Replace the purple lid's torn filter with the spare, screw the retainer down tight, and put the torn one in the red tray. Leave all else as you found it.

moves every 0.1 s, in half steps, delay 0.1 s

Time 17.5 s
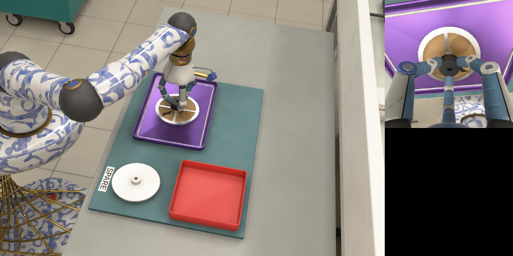C546 R506755519500600500429501430028t500479646i519512646m481512646e452701458

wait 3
R499498498
hold
hold
Rt500515493i482489490m519489490
Rt500501500i499500500m501500500
R499496498t500499500i501500500m499500500
R499494498500508500500t500499500i501501500m499501500
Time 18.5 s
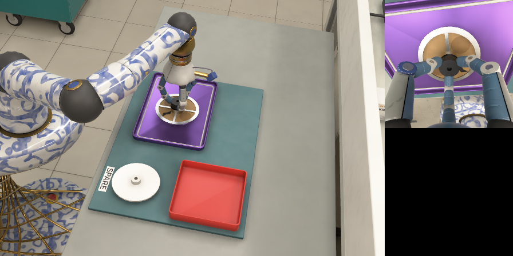C546 R506755519501600501429501430029t500478646i520512646m480512646e452702458

R499494498500546500500t500499499i501501499m499501499
R500496500500586500500t500498499i502501499m499501499e492474506
R500500500500608500500t500493499i506503500m494503499
R500500500500614500500t500492500m493503500
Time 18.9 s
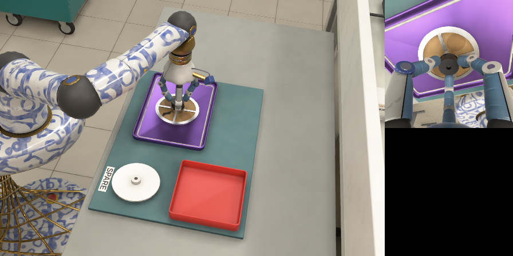C546 R506754519501600501410501456035t500475646i522513645m478513646e451699459

R500498500500614500500t500494500i504502501m495502500e485464511
R500498500502614499500t500498501m498501501
R500500500502614499500e486466513
R500500500500614500500
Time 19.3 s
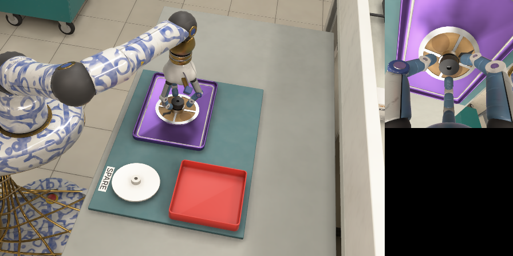C546 R506754519500600501407500536047t500468646i527516646m472516646e448691461

R500500500500614500500e487462519
R500500500500614500500
R500500500502614499500e484462523
R500498500502614499500
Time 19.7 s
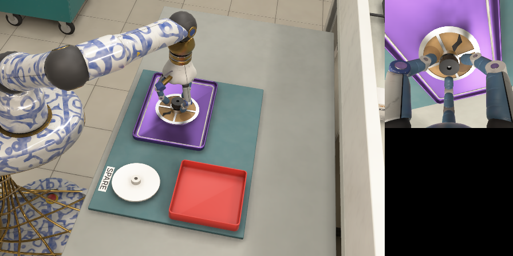C546 R506754519500600500464500593048t500468647i527516646m472516647e445683465

R500498500500614500500e484464527
R500500500500612500500
R500500500500614500500
R500498500502614499500e486466533
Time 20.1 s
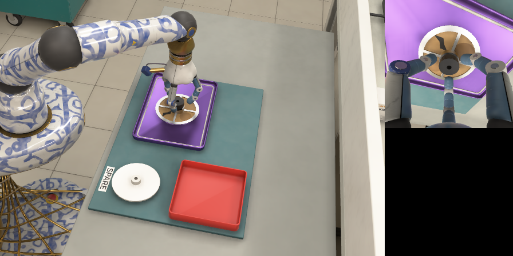C546 R506754519501600500545499590048t500468647i527516646m472516647e442675471

R500498500502614499500
R500500500502614499500
R498500501500612500500e488472536
R498500501500612500500
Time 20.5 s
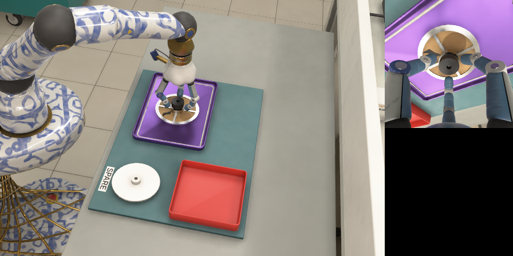C546 R506754519501600501596499527048t500468647i527516646m472516647e438667479

R500500500500614500500
R500498500502612499500e492480535
R500498500502612499500
R500500500500612500500
